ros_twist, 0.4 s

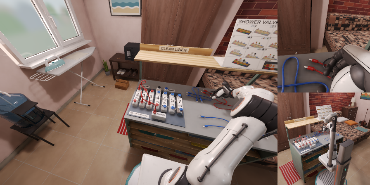R 783 -353 914, 25 37 -90, 85 -53 2, 16, tips 24 40 154, 25 93 157, 8 62 106, -14 57 94, -30 55 85. Base. Head 14 43. Camera 23 174 1541, 71 17 -69, 23 -97 0

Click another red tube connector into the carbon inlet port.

twist: {linear: {x: 0.011, y: 0.005, z: 0.005}, angular: {x: 0.02, y: 0.03, z: 0.02}}
gripper: {position: 0.021}
thumb: {thumb_x: -0.003, thumb_y: -0.011, thumb_z: 0.002}
index: {index_x: -0.002, index_y: 0.015, index_z: 0.000}
middle: {middle_x: 0.000, middle_y: 0.000, middle_z: 0.000}
ring: {ring_x: 0.000, ring_y: 0.000, ring_z: 0.000}
little: {little_x: 0.000, little_y: 0.000, little_z: 0.000}
cmd_vel: {linear: {x: 0.000, y: 0.000}, angular: {z: 0.000}}
head: {pan: 0.00, tilt: 0.00}
